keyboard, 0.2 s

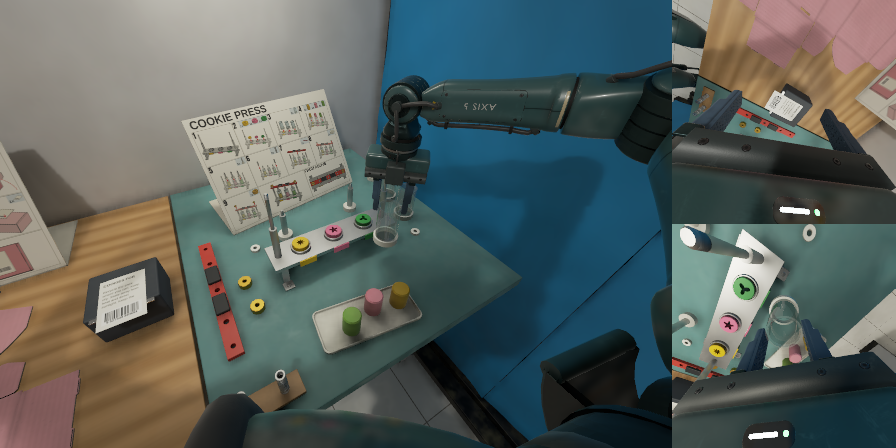R 113 347 454, 0 100 0, 97 -1 -25, 48. L -452 215 186, 0 100 0, -74 0 67, 110. Base. Head -19 41. Camera 510, 0 66 75, 100 0 0

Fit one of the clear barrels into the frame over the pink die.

R> a44 r16 w10 q21 x10
